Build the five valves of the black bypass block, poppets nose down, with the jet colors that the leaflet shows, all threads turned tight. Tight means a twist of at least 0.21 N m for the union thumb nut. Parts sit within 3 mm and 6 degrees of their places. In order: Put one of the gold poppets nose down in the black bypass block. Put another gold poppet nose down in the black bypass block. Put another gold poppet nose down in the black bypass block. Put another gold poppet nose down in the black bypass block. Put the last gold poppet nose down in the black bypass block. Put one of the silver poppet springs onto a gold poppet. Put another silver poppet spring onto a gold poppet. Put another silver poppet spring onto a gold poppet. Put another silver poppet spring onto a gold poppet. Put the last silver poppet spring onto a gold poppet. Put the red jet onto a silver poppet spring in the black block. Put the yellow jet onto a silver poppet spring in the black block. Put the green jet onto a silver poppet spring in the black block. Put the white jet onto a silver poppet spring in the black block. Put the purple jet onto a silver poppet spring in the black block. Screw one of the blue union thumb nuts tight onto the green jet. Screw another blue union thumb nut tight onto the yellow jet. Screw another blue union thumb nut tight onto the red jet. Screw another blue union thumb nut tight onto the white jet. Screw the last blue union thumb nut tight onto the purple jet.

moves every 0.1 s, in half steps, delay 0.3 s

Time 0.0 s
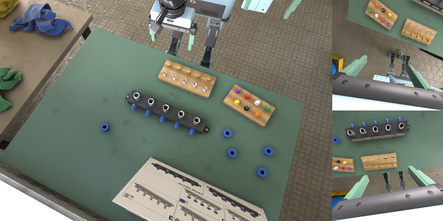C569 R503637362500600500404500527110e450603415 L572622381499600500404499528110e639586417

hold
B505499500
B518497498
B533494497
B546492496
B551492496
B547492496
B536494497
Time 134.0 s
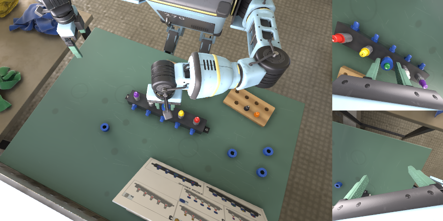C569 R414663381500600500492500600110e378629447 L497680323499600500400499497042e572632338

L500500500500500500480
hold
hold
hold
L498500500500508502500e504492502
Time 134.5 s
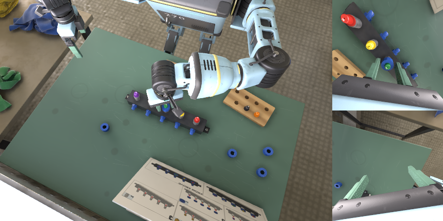C569 R414663381500600500492500600110e378629447 L497680323499600500405500470038e572632338

L498500500500544502500
L498500500500582500500
L498500500502602500500
L498500500502606500500e498510498
L498500500502606500500
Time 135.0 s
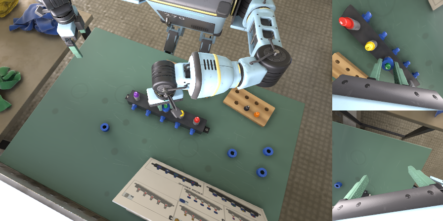C569 R414663381500600500492500600110e378629447 L497680323499600500402499482031e572632338

L496500500500606500500e500504500
L496500500500606500500
L496500500502606500500
L496500500502608500500
L496500500502608500500e500502500
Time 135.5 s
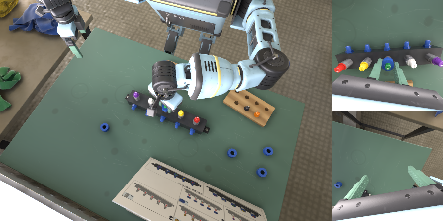C569 R415663381500600500492500600110e378629447 L497680323499600500429499571031e572634337

L496500500502606502500
L494500501502606502500
L494500502502606500500
L494500502502606500500e498504500
L496500502502606500500
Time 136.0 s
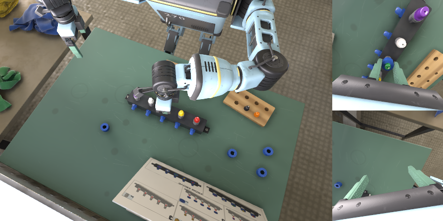C569 R415663381500600500492500600110e378629447 L497680323500600500520500598031e572636337

L496500502502606500500
L496500502502608500500e500504500
L496500502502606500500
L496500502502606500500
L496500502502606498500
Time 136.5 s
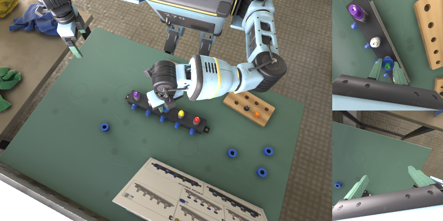C569 R415663381500600500492500600110e378629447 L497680323499600500592501538031e572638337

L496500502502606498500e494500501
L496500502502600500500
L496500502500564500500
L498500502500528500500
hold
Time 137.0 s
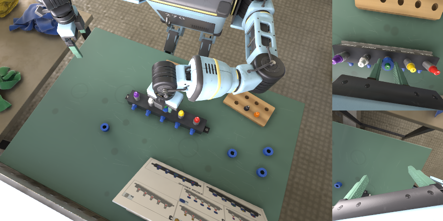C569 R415663381500600500492500600110e378629447 L497680323499600500588501453031e571639337

hold
L498500502500502500510
hold
hold
hold
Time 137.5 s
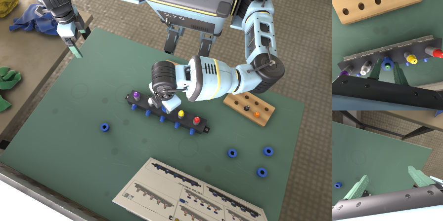C569 R414663381500600500492500600110e378629447 L497680323499600501565501424031e571640337

L500494500
L500472500
L502448498500496500505
L519446488500484500500
L538456477500472500500e535462505
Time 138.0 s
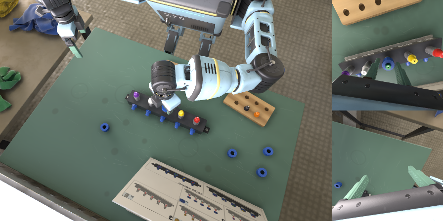C569 R414663381500600500492500600110e378629447 L497679323500600501564501424041e571640337

L559472463500464500500e549460504
L571484456500462500500e558478503
L574494454500462500500e560492503
L574500452500464500500
L574500452500464500500
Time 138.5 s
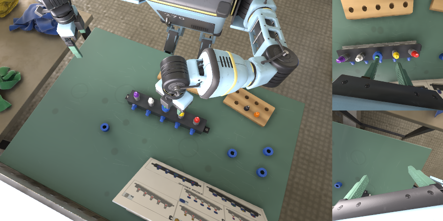C569 R414663381500600499492501600110e378629447 L506668317499600500580501439046e577631338

L574504454500462500500
L574508454500462498500
L576512453500464498500
L574514454498464500500e545508508
L572516454498464500500e539502509
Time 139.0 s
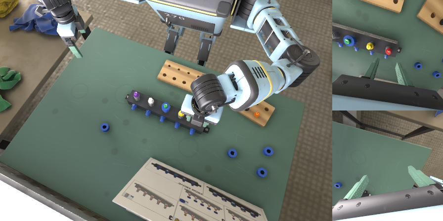C569 R414663381500600500492500600110e378629447 L526668304499600500596501470046e592632339

L572518454500462500500
L571522456500464500500
L569530456500464500500
L563536461500464498500
L548542470500462498500
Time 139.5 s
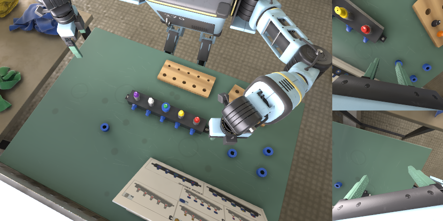C569 R414663381500600499492501600110e378629447 L546673292499600500600501505046e603634341

L529544482498464500500
L513538493498464500500
L504524498500466500500e506502503
L498512500500478500500e498498498
hold
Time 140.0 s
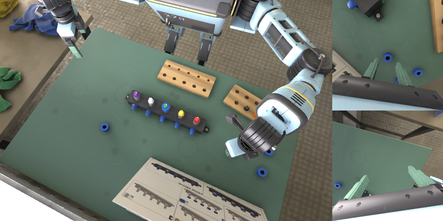C569 R414663381500600500492500600110e378629447 L559683284499600500592501538046e608640342

L500502500
hold
hold
hold
L498516502500506500500
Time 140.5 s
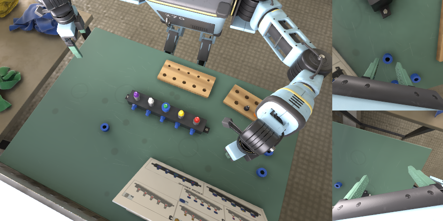C569 R414663381500600500492500600110e378629447 L559685284499600500587501550046e609640342

L498530502500510500500
L500536500500512500500
L500532500500510500500
L500526500500506500500
L500516500
L500508500
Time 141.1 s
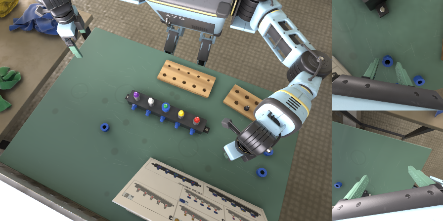C569 R414663381500600500492500600110e378629447 L559690284499600500590501545046e610643342

hold
hold
L500500500500500500475
hold
hold
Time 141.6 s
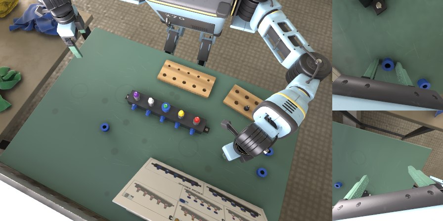C569 R414663381500600500492500600110e378629447 L559694284499600500591501542046e610645342

hold
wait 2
L500490500
L500472500
L492454505500492500500
L479442516500476500500e492470499
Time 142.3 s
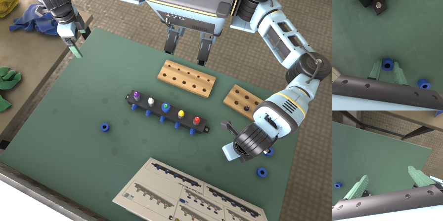C569 R414663381500600500492500600110e378629447 L559694284499600500591501542031e610645342

L462438527500466500500e486468501
L447442537500462500500e480472498
L435450544500462500500e473474494
L432460548500460498500e469474495
L428462550500460500500
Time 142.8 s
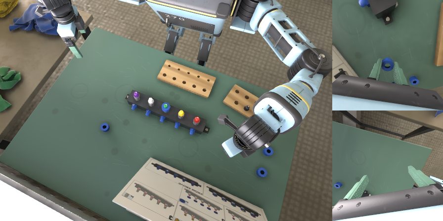C569 R414663381500600500492500600110e378629447 L555682287499600500583501555030e608639342

L426466552500462500500
L426470552502462500500
L426476552500462500500
L422482553500462502500e453480496
L424488553500462502500e452476498
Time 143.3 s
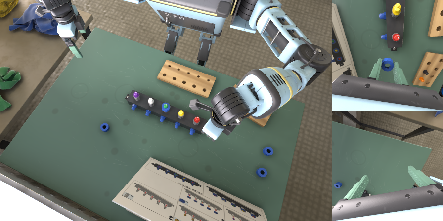C569 R414663381500600500492500600110e378629447 L536671300500600500558501581030e600632340

L434498548500460500500
L445514539500460500500
L464526525500462502500
L487528509500462502500
L498520502500470502500
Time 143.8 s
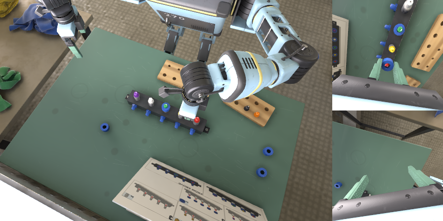C569 R414663381500600500492500600110e378629447 L516666314500600500526500597030e587627339

L500508500500486500500
L500502500
hold
hold
L500510498
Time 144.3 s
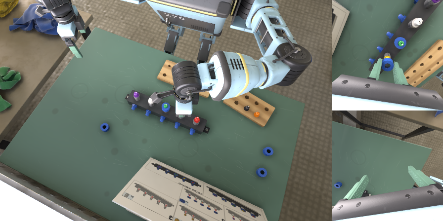C569 R415663381500600500492500600110e378629447 L511672317499600500498500600030e585629338

L500522498
L500528498
L500526498
L500520500
L500516500
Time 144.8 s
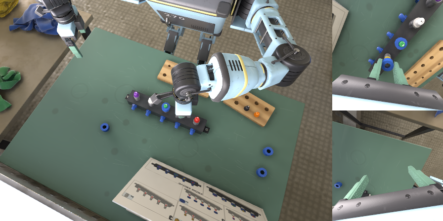C569 R414663381500600500492500600110e378629447 L511674317499600500498500600030e585631338

L500510500
hold
hold
L500500500500542500500e500500500
L500502500500584500500
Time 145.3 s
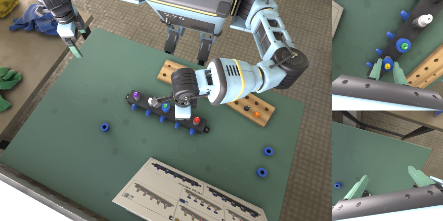C569 R414663381500600500492500600110e378629447 L511679317499600500498500600031e585633337

L500502500500600500500e502502500
L500500498502602500500
L500500498502602500500
L500500498500602500500
L500500498500602500500e500506498
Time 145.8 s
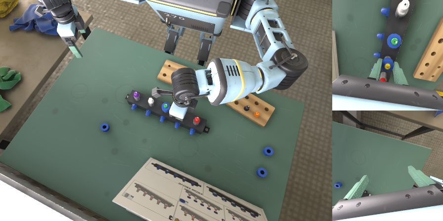C569 R414663381500600500492500600110e378629447 L511679317499600500536500593031e585634337

L500500498500600500500
L500500498500602500500
L500500498500602500500e496502498
L500500498500602500500
L498500498500602500500
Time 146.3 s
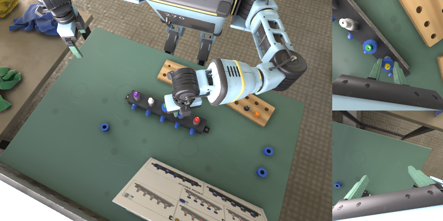C569 R414663381500600500492500600110e378629447 L511679317499600500597501524031e585636337

L498500498500600498500e494506499
L498500498500596498500
L498500498500572500500
L498500498500542500511e498496500
L498500498500520500500
